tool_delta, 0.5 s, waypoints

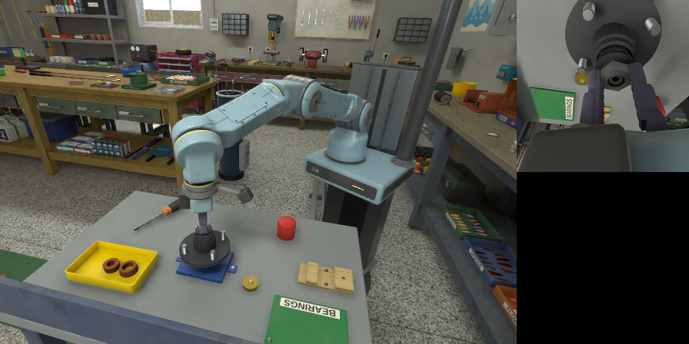R -107 381 470, 0 100 0, -19 0 98, 24. Camera 505, 1 46 89, 100 -3 0

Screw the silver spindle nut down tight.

R494494499500500467513
